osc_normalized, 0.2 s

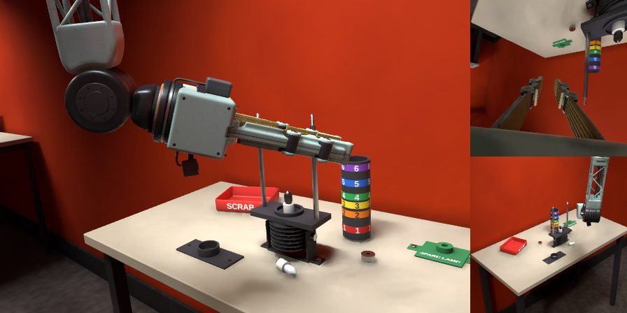R 814 85 245, 72 -62 -31, 66 75 4, 34. Camera 296 -209 378, 70 67 -22, 67 -73 -9

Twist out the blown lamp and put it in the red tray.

[-0.050, 0.196, -0.231, -0.136, -0.014, 0.367, 0.62]
